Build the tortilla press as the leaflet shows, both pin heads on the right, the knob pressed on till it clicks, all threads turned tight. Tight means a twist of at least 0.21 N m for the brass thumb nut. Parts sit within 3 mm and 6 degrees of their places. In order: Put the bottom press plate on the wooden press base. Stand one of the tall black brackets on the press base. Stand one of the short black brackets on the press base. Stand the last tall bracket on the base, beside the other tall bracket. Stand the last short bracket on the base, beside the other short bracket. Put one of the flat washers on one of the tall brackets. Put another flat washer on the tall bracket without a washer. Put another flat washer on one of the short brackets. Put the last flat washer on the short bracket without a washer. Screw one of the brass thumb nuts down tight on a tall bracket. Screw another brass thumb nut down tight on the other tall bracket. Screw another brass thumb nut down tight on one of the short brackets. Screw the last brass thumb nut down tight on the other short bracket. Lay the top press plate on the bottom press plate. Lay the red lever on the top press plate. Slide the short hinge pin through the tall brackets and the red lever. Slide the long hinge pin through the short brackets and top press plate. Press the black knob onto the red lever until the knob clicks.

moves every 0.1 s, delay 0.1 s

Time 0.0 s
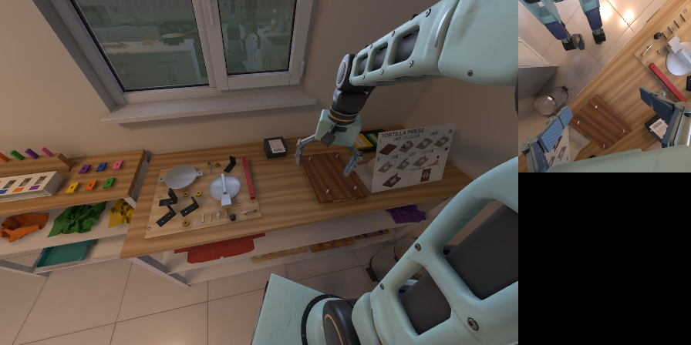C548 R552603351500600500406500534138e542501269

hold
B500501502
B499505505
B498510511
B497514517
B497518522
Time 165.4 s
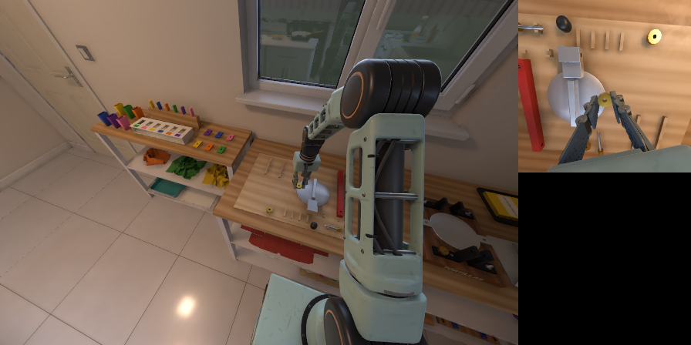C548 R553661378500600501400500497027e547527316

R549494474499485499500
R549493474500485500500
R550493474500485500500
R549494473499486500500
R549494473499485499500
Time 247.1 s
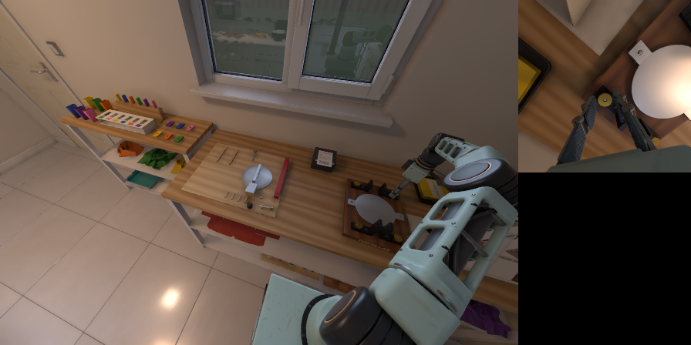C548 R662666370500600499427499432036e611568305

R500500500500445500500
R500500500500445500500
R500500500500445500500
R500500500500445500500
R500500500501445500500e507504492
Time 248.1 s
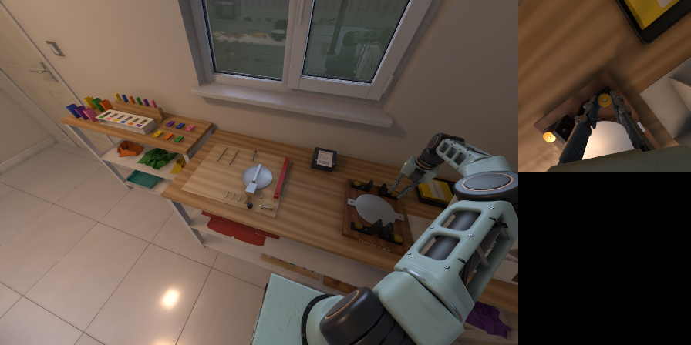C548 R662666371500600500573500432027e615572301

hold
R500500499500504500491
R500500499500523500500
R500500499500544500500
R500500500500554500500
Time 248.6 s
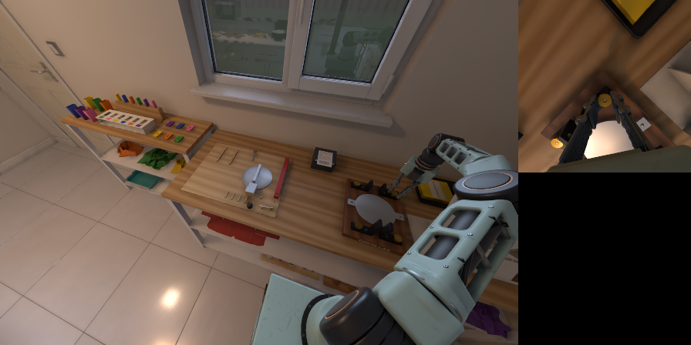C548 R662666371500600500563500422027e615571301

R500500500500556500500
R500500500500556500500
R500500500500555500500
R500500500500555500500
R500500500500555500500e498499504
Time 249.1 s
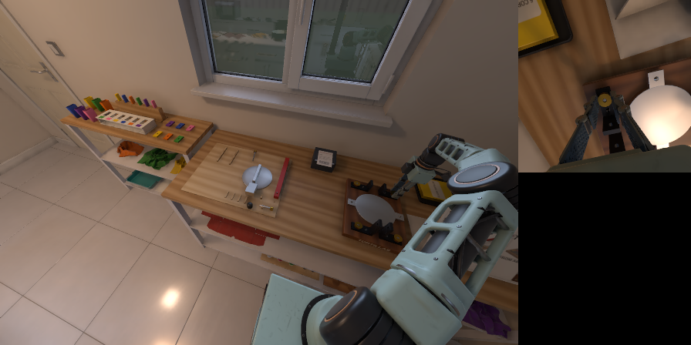C548 R662666370500600500455500411027e612568303

R500500501500556500500
R500500501500555500500
R500500501500555500500
R500500501500555501500
R501500501500555501500
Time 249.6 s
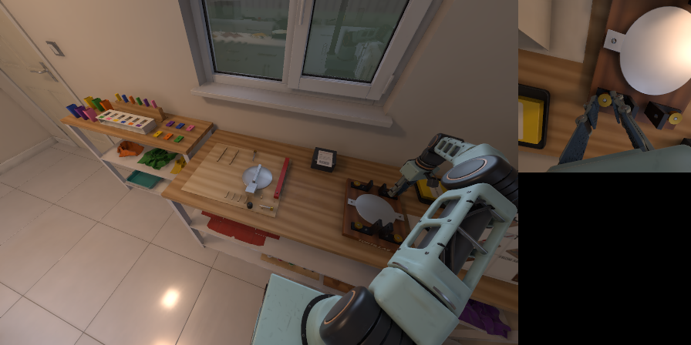C548 R662666370500600500400500494027e610567306

R501500501500555500500
R501500501500555500500
R501500501500555500500
R501500501500555500500
R501500501500556500500
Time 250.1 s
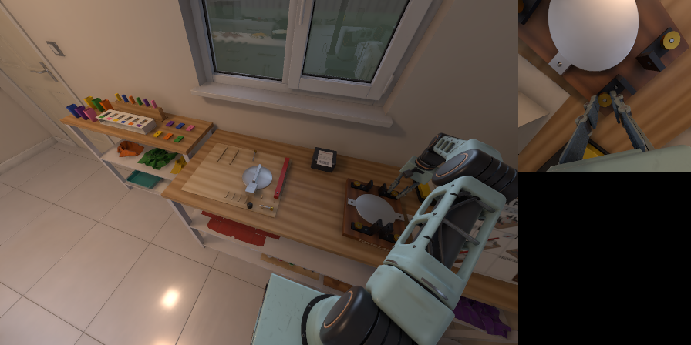C548 R661666370499600500445500584027e607566309

R501500501500555500500
R502500500500555500500
R502500500500555500500
R502500500499555500500
R501501500499555500500e496502504
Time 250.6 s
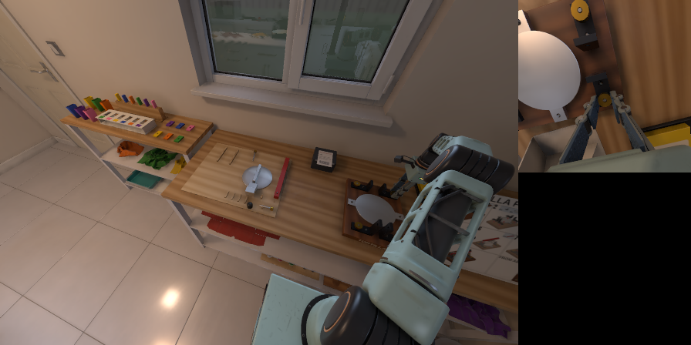C548 R662666371499600500546500589027e603565313

R501501500499555499500
R501501500499555500500
R501501499499555500500
R501500499499555500500
R501500499499555500500
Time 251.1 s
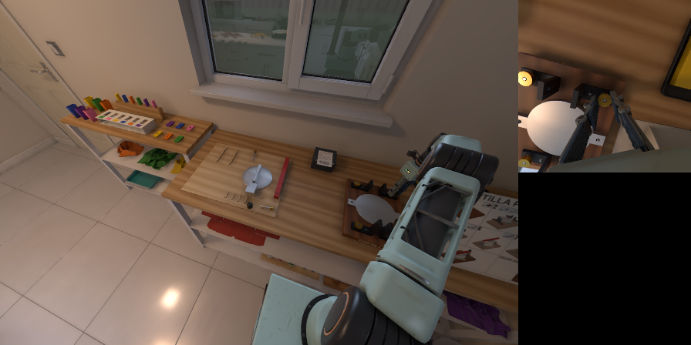C548 R662666371500600500600500506027e600566316

R501500499499556500500
R500500499499551500500
R500500499500532500500
hold
hold
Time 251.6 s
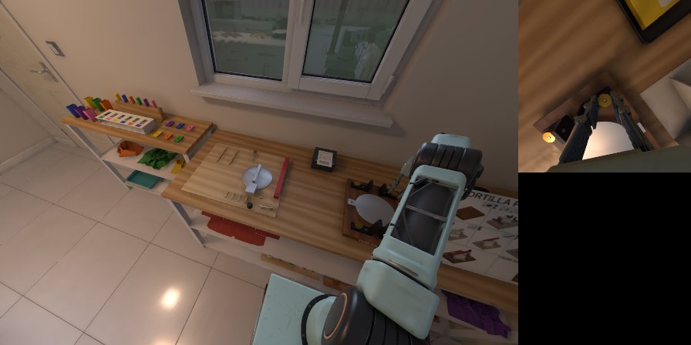C548 R662666371500600500574500432027e597566318

hold
R500500500500500500510
R500500499500500500509
hold
hold
R500500501500487500500
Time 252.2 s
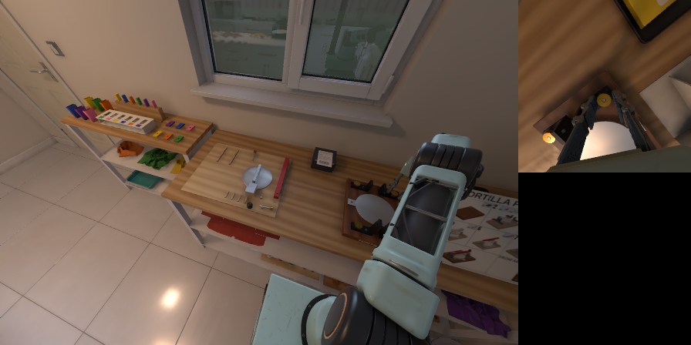C548 R662666370500600500573500431036e597566318

R500500501500465500500
R500500500500450500500
R500500500500446500500
R500500500500445500500
R500500500500444500500
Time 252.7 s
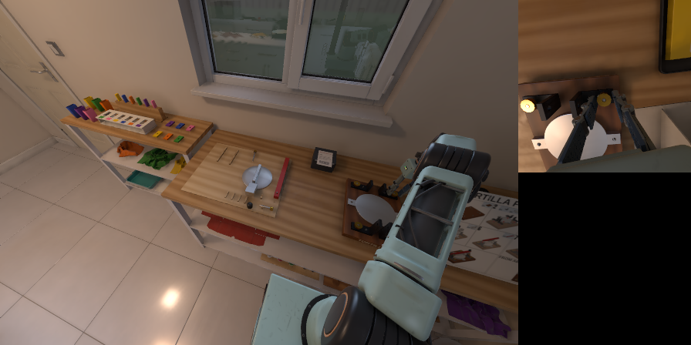C548 R662666371500600500599500490036e599566317

R500499500500445500500
R500499500500446500500
R500500500500445500500
R500500500500445500500e509499491
R500500500500445500500
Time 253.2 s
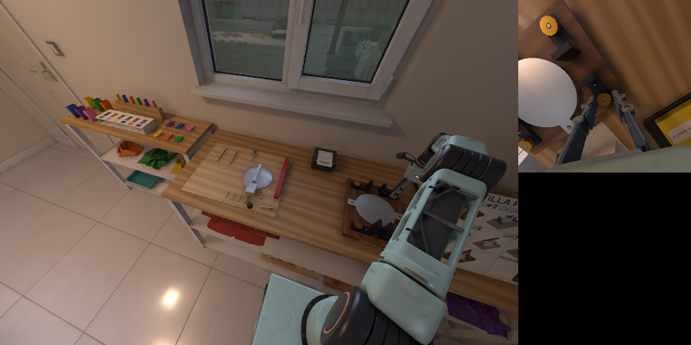C548 R662666370500600499558501581036e602566314

R500500500500444500500
R499500500500445500500
R500500500500446500500
R500500500500446501500
R500501500500445501500
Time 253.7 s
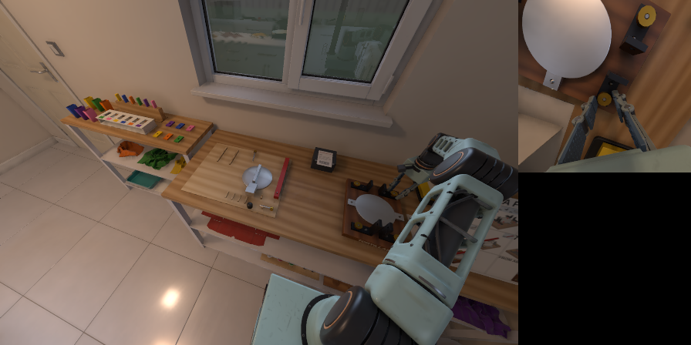C548 R662666371500600500459500591036e606565310

R500500500500444500500
R501499500500445500500
R500499500500445500500
R500501500500446500500
R500500500501445500500
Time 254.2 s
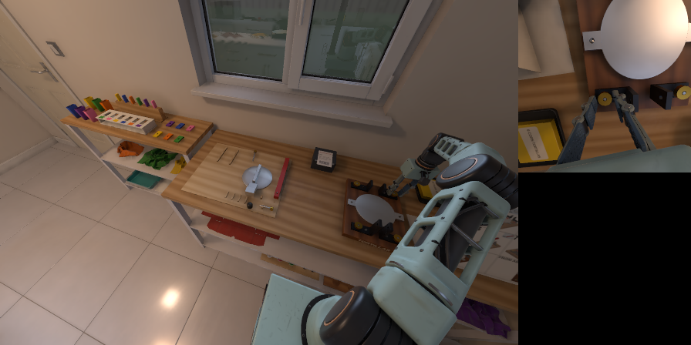C548 R662666371500600499400500510036e609567307

R500500500501444500500
R500500500500446500500
R499501500500445500500
R500501500500444500500
R501500500500445499500e506504492
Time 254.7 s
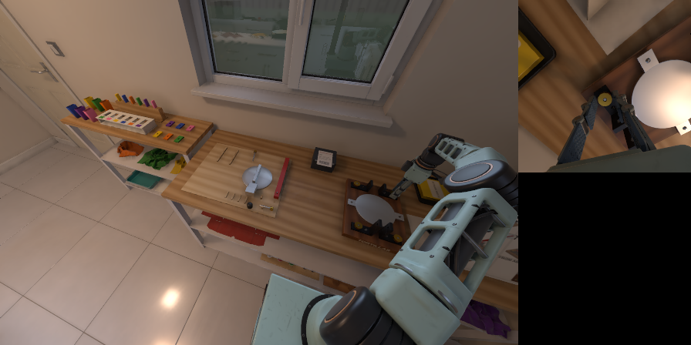C548 R662666371499600500442499419036e612568304

R500499500500446500500
R500499500500445500500
R500500500500445500500
R499501500500444500500
R500500500500457500484
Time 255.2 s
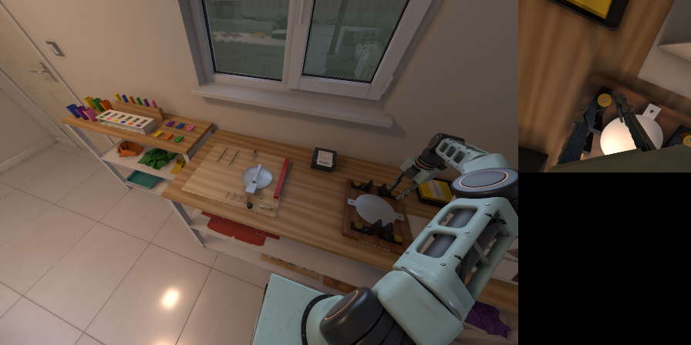C548 R662666371500600499541500409036e614571302

R501500500500480500500
R500500500
hold
hold
hold
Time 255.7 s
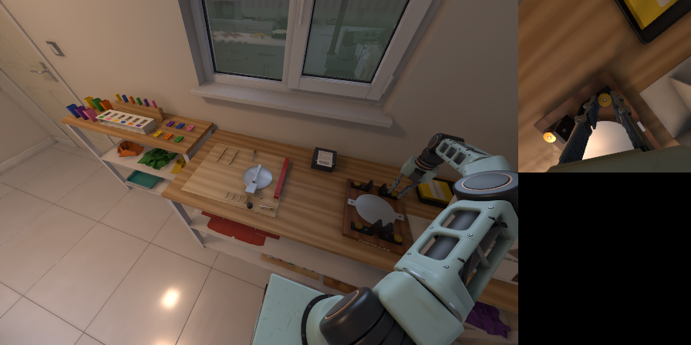C548 R662666371500600499573500432027e615572301

R500500500500513500500
R500500500500535500500
R500500500500550500500
R500500500500555500500
R500500500500555500500
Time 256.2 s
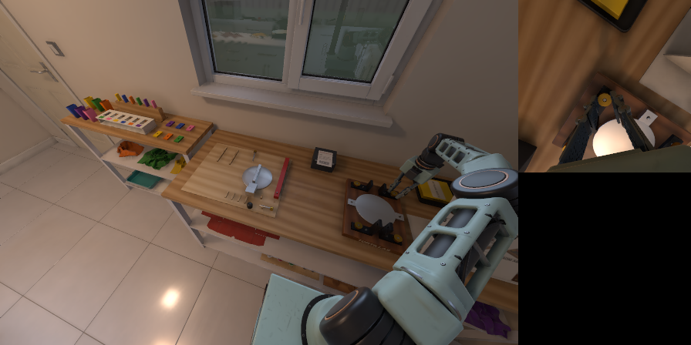C548 R662666371500600499536500407027e614570302

R500500500500555500500
R500500500500556500500e497497503
R500500500500555500500
R500500500500555500500
R500500501500556500500
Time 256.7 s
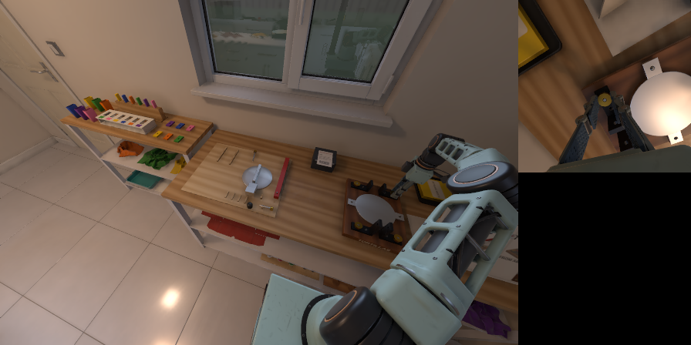C548 R662666370500600500438500422027e612568304

R500500501500555500500
R500500501500555500500
R501500501500555500500
R501500501500555500500
R501500501500555500500
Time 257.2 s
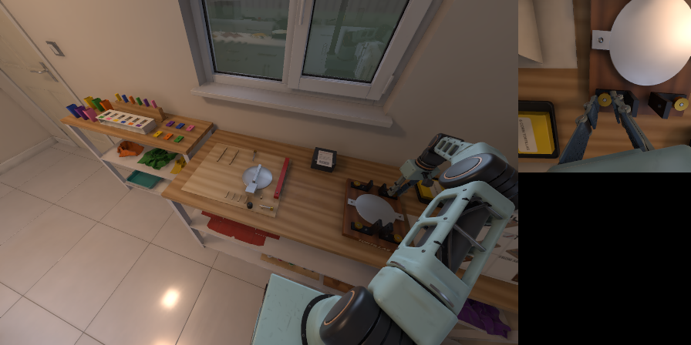C548 R662666370500600500401500516027e609566307

R501500501500555500500e498501504
R501500501500555500500
R501500501500555500500
R501500501500556500500
R501500500500555500500
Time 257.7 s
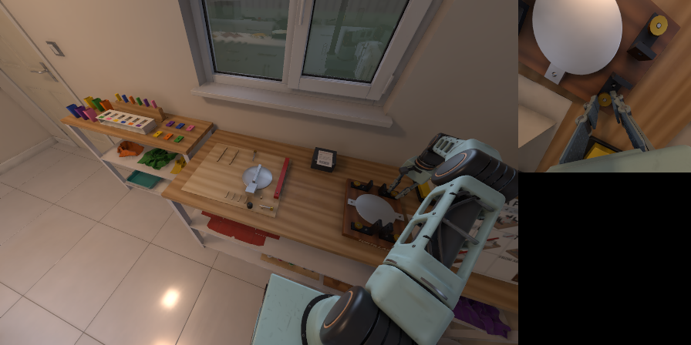C548 R661666370500600500464500593027e606566310

R501500500500555500500
R501500500500555500500
R501501500500555500500
R501501500500555500500
R501501500499555500500
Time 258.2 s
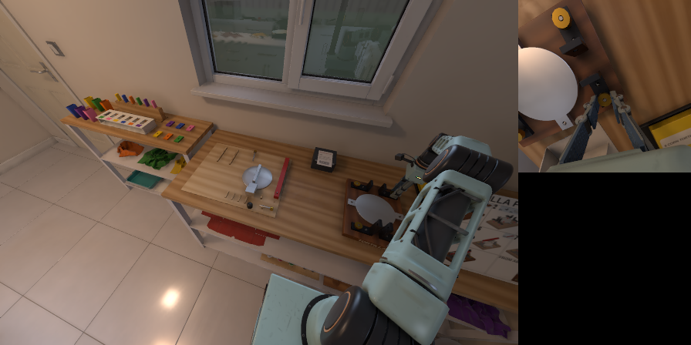C548 R662666371499600500555500584027e603565313

R501501500499556500500
R501501500499555500500
R501501499499555500500
R501501499500555500500
R500501499500555500500
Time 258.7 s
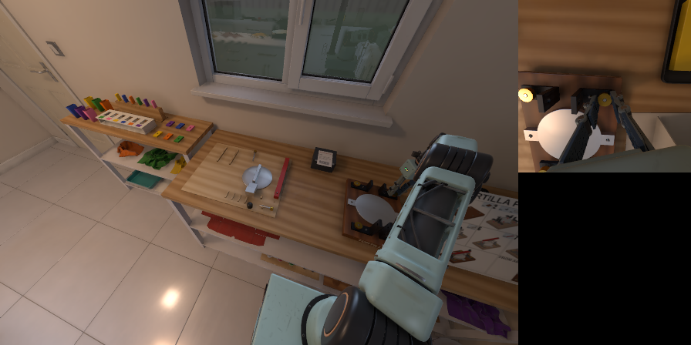C548 R662666371500600500599500484027e599566317

R500500500499542500500
R500500500499520500500
hold
hold
R500500500500501500510
